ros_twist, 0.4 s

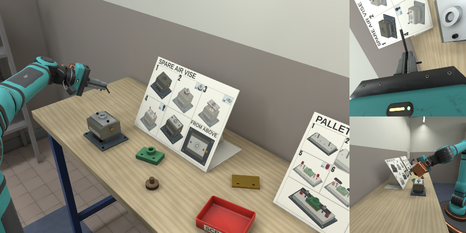R 608 302 1077, 82 -34 -46, -43 17 -89, 5. Camera -73 -764 1678, 61 60 -52, 69 -72 -3

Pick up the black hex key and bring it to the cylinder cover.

twist: {linear: {x: -0.133, y: -0.036, z: -0.087}, angular: {x: -0.45, y: -0.68, z: -0.65}}
gripper: {position: 0.000}
